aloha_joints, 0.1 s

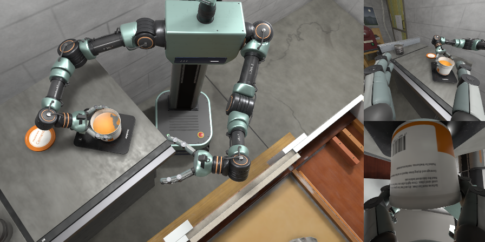R joints 7 74 84 -46 105 -3, 395 -408 1080, -13 86 -49, -99 -15 0, 109, tips 0 -64 146, 12 62 147, -12 63 146. L joints 70 -17 49 -105 91 -151, 613 -160 1278, -17 -98 -14, -99 17 0, 126, tips 0 75 146, 12 -74 147, -12 -74 147. Torso joints 713. Camera 880 -197 2235, -39 8 -92, 4 100 7
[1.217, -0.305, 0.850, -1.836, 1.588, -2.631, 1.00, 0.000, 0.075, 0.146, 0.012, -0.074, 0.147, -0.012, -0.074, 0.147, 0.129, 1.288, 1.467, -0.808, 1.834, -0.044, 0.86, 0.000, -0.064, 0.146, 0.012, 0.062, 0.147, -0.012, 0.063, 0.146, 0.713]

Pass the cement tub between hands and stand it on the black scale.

[1.215, -0.304, 0.855, -1.835, 1.589, -2.630, 1.00, 0.000, 0.075, 0.146, 0.012, -0.074, 0.147, -0.012, -0.074, 0.147, 0.156, 1.229, 1.446, -0.873, 1.882, -0.048, 0.74, 0.000, -0.038, 0.148, 0.012, 0.041, 0.149, -0.012, 0.042, 0.149, 0.713]
